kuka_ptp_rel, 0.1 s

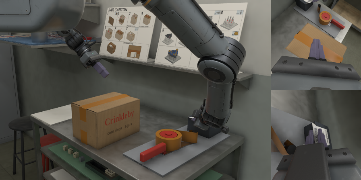R joints 22 47 -60 54 14 22 -3, 593 -436 104, 88 30 -37, 46 -30 84, 15. L joints 86 19 -117 68 -22 35 -119, 580 -19 281, -7 -72 -69, -100 10 0, 0. Torso joints 662. Base. Camera -538 -411 525, 94 21 -26, 22 -98 1

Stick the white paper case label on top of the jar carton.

R: GRIP(0.1)
L: GRIP(0.4)
